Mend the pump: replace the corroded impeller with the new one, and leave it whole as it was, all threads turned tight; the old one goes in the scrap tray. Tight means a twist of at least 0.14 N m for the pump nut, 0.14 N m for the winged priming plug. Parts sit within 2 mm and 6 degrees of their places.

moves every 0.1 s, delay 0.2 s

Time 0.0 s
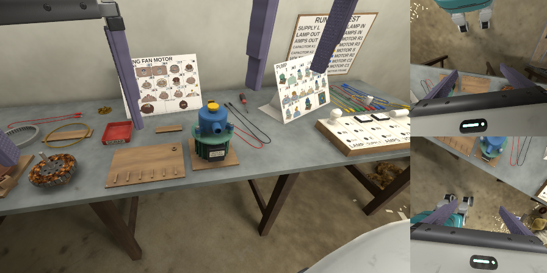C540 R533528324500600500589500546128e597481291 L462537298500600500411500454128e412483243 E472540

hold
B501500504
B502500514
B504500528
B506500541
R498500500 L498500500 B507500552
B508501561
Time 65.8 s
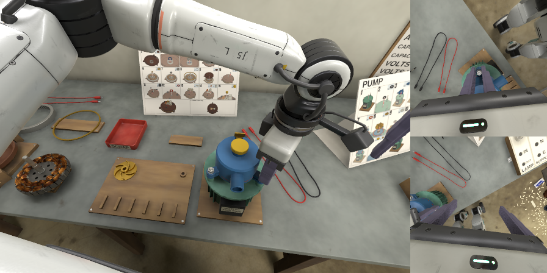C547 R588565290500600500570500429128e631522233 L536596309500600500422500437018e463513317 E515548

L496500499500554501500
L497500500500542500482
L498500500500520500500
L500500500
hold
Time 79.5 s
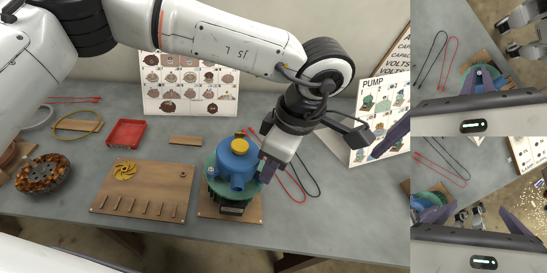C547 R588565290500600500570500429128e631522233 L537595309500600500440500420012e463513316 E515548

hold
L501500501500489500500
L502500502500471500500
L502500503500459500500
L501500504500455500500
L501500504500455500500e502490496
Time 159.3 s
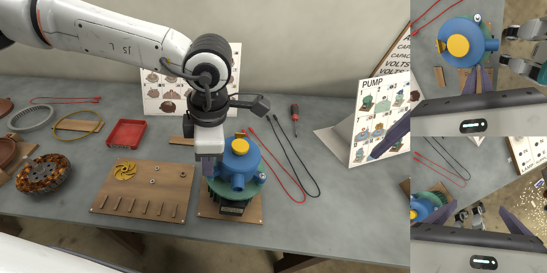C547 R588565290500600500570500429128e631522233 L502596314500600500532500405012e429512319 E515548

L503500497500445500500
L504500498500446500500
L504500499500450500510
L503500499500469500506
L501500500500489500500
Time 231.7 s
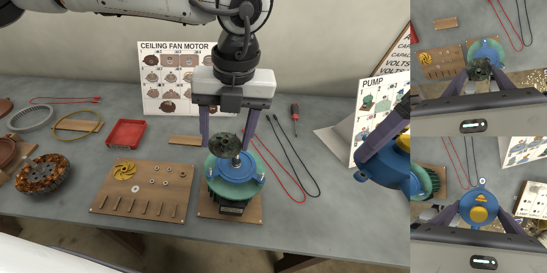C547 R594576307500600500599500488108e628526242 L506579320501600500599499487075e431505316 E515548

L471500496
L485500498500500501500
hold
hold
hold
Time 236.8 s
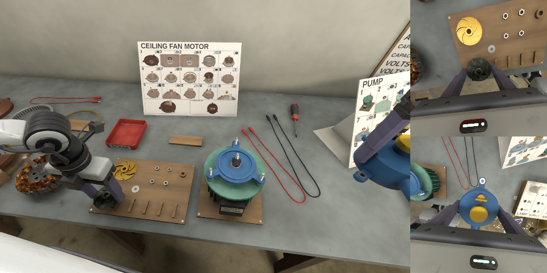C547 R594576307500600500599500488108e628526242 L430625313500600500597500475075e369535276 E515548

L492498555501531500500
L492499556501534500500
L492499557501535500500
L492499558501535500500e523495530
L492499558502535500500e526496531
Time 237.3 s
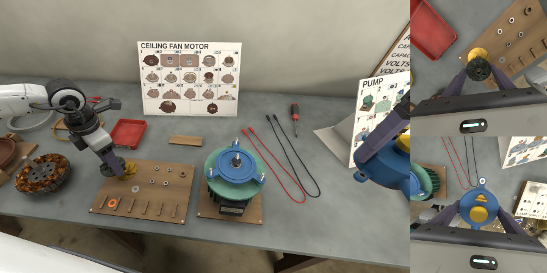C547 R594576307500600500599500488108e628526242 L427624341500600499566499425075e378533292 E515548

L492499557502534500500e529500531
L492501554501531500500
L493503549501528500500
L494508534502522501500
L495510520502514501500
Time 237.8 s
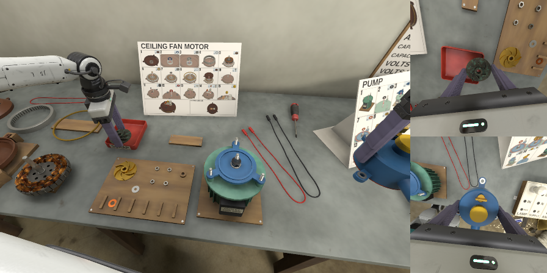C547 R594576307500600500599500488108e628526242 L423624372501600499509499400075e396535309 E515548

L497506509501507501500
hold
L499500499
hold
hold
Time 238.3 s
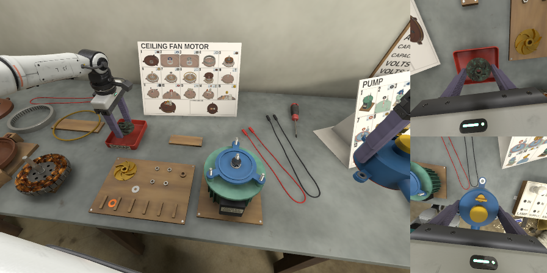C547 R594576307500600500599500488108e628526242 L422627380500600500491500400075e401537312 E515548

hold
hold
L499500499
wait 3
L500507502
L500515504500501499500
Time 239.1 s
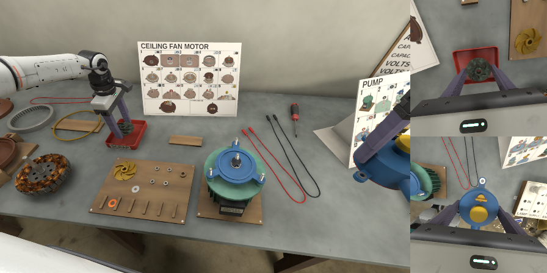C547 R594576307500600500599500488108e628526242 L422628380500600500491500400075e400537312 E515548

L500517503
L500516501
L500512499
L500509499
L500504500
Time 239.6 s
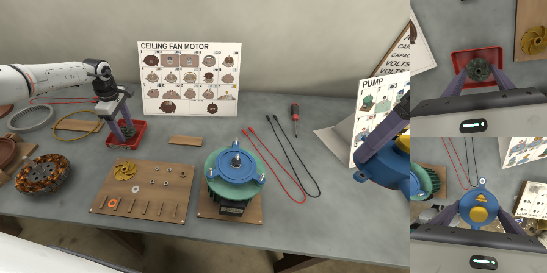C547 R594576307500600500599500488108e628526242 L422636381500600500490500400075e404542313 E515548

L500501500500500500510
hold
hold
hold
L499500499
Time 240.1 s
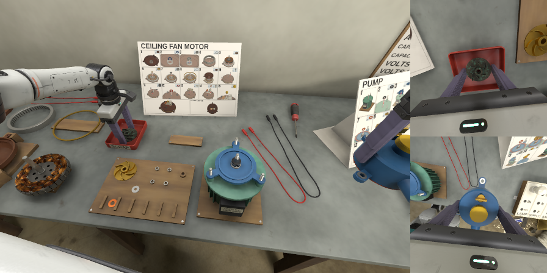C547 R594576307500600500599500488108e628526242 L422638382500600500490500400083e404543314 E515548

hold
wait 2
L500487500500500500460
L500473498500500500460
L501465486500500500460
L502465472500500500500
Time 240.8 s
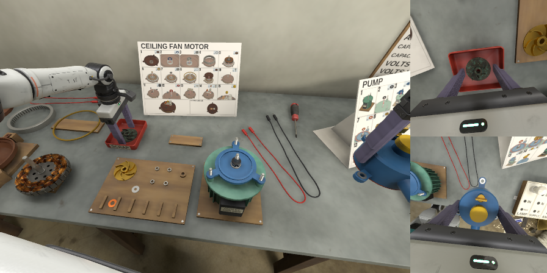C547 R594577307500600500599500488108e628526242 L422632381500600500490500400085e402540313 E515548

L503478456500500500463
L505493444e464489468
L506500439499501500500e467493467
L507500437
L506500437499501499500
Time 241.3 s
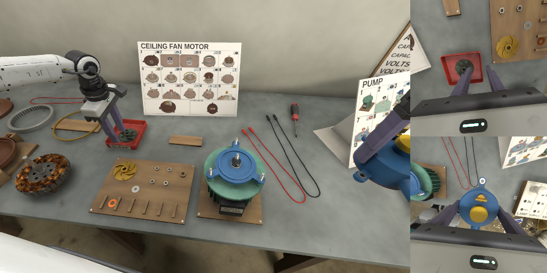C547 R594576307500600500599500488108e628525242 L424622360500600501490501401041e383532297 E515548

L506501437
L506502438
L506502439
L505505445498501500500
L505509455
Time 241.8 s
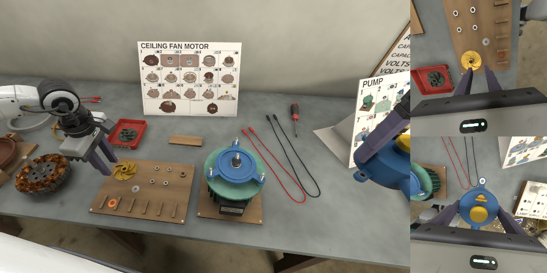C547 R594576307500600500599500488108e628526242 L427622326500600502488502401035e370535278 E515548

L502515473
L500518491
L500513499
hold
hold
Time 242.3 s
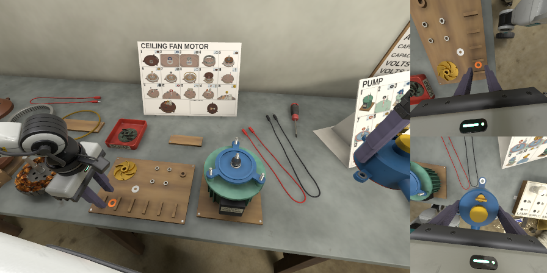C547 R594576307500600500599500488108e628526242 L429629310500600500488500401035e368536274 E515548

hold
L499508500
L499517500
L499518500
L499514500
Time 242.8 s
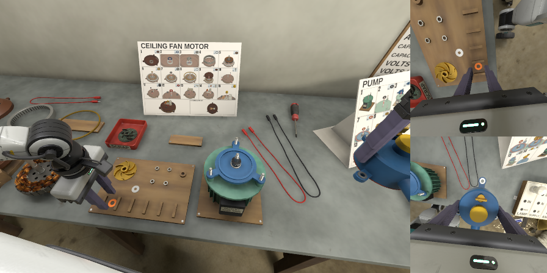C547 R594576307500600500599500488108e628525242 L429634311500600500488500401035e369537276 E515548

L499508499
hold
hold
L500501500500500500465
hold
hold
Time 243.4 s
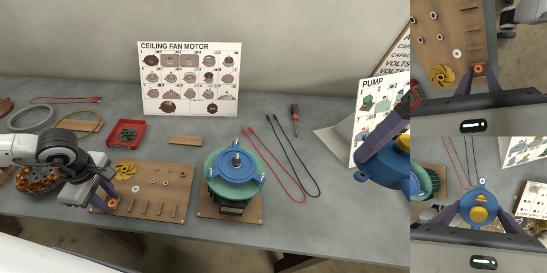C547 R594576307500600500599500488108e628526242 L429637311500600500488500401035e370537277 E515548

hold
hold
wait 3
L499489499
L499475499
L499460500
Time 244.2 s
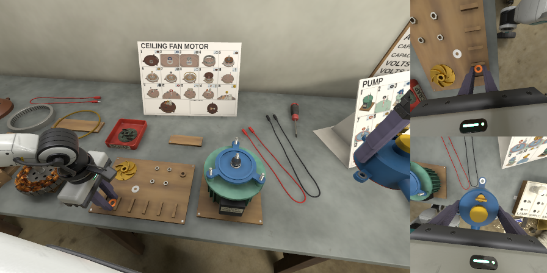C547 R594576307500600500599500488108e628526242 L429635311500600500488500401024e369537276 E515548

L500449500
L500443499
L501442499
L507442500
L515445501
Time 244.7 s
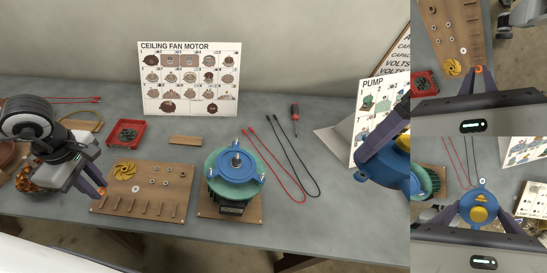C547 R594576307500600500599500488108e628525242 L429610311500600501488501401024e366535269 E515548

L528452503e515481534
L540461505e522472545
L549473506e531469550
L556485506e537471549
L558493506
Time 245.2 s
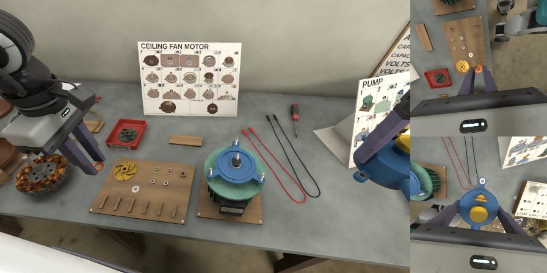C547 R594576307500600500599500488108e628526242 L444584313499600500488500401024e377524288 E515548

L559498507
L559500507
L559500507e553486531
L559500507e554487525
L560500507
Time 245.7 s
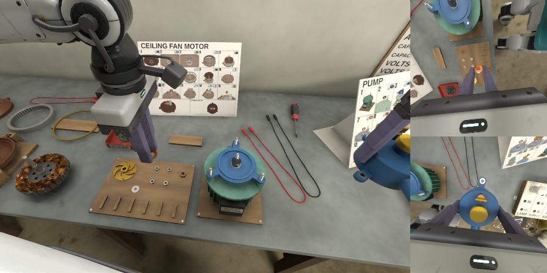C547 R594576307500600500599500488108e628525242 L479581316499600499488499401024e405513311 E515548

L560500507
L559501507
L555502507
L547505506
L528511504
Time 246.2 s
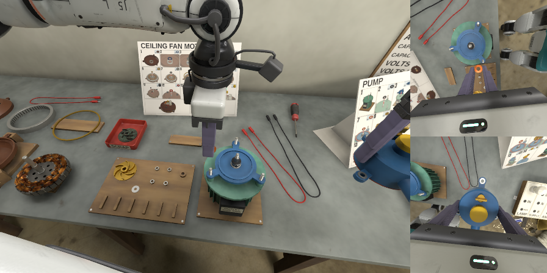C547 R594576307500600500599500488108e628525242 L512582320499600499488499401024e437510319 E515548

L510516502
L501511501
hold
hold
hold
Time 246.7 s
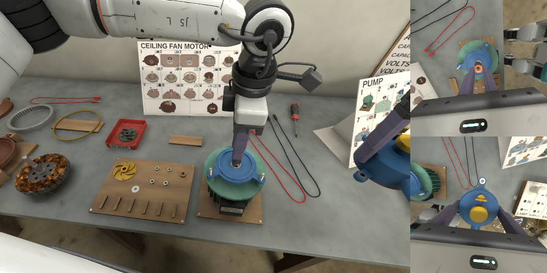C547 R594576307500600500599500488108e628526242 L520587321500600500488500401024e444513320 E515548

L499504500
L499508500
L499509500
L499507500
L499507499
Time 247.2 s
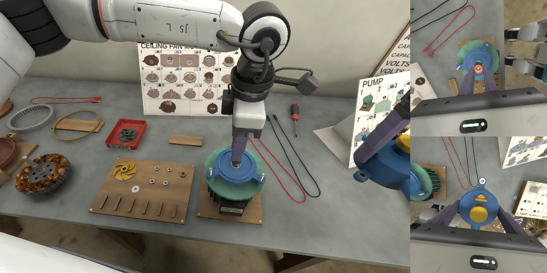C547 R594576307500600500599500488108e628526242 L519590321500600500488500401024e444515320 E515548

L500507499e500500500
L500507500
L499507500
L499507499
L499507499
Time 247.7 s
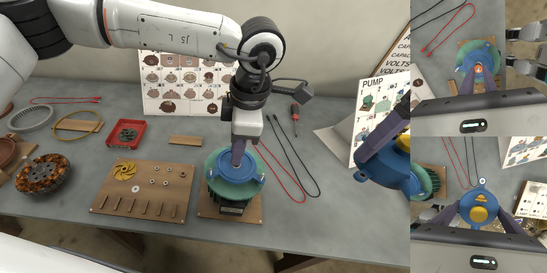C547 R594576307500600500599500488108e628526242 L519594321500600500488500401024e445516321 E515548

hold
hold
hold
L499500499500500500512
hold
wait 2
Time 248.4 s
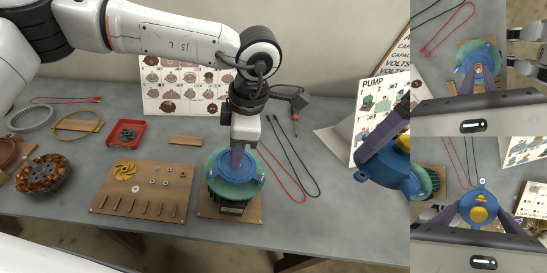C547 R594576307500600500599500488108e628526242 L519596321500600500488500401024e445517321 E515548

hold
hold
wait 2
L500486500500500500540
L497474501500500500540
L479473504500500500540
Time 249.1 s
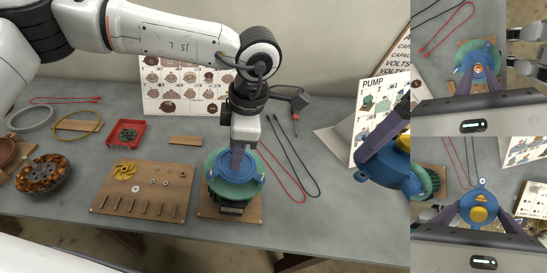C547 R594576307500600500599500488108e628526242 L519594321500600500488500401036e445516320 E515548

L459479507500500500540
L446488510500500500540
L440496511500500500520
L438500511e443502485
L438500511
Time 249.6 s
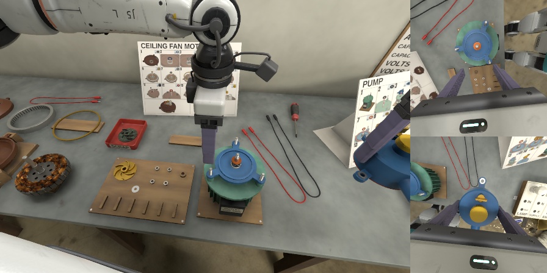C547 R594576307500600500599500488108e628526242 L494584326501600500488500401094e422513318 E515548

L438500511
L437501512
L438501512
L438502512
L439507511
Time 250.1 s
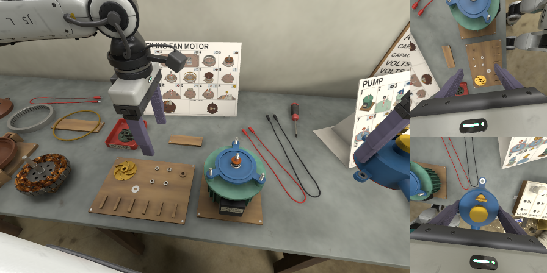C547 R594576307500600500599500488108e628526242 L460585333501600500487500401094e392519304 E515548

L441515511e470514470
L449529510e477513474
L460542508
L477553505
L491559501
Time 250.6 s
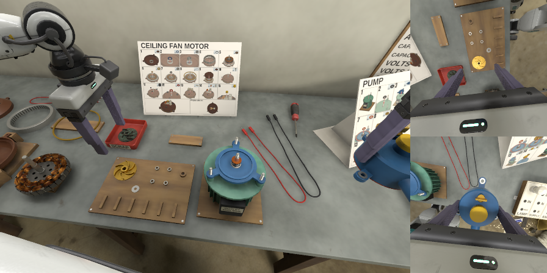C547 R594576307500600500599500488108e628525242 L433600339501600500488500401094e377527289 E515548

L498557500
L500550500
L500538500
L500525500
L500512499
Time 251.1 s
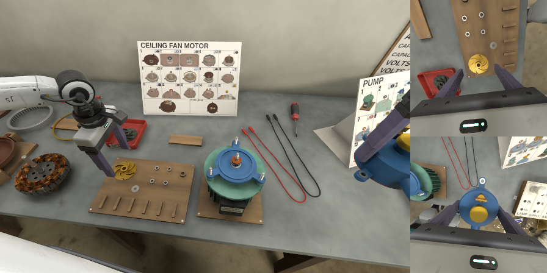C547 R594576307500600500599500488108e628525242 L432625339500600499488499401094e378534292 E515548

L500503499
hold
L500500500
L500501500
L500508500
L500515500e503499505
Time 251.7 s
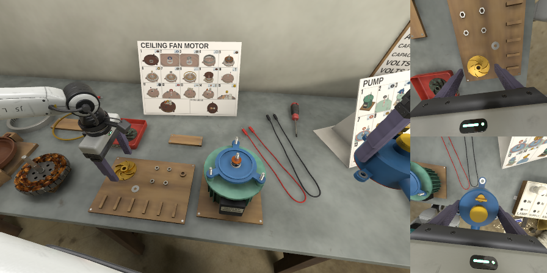C547 R594576307500600500599500488108e628525242 L432629339500600500488500401094e379535292 E515548

L500517500
L500513500
L499508499
hold
hold
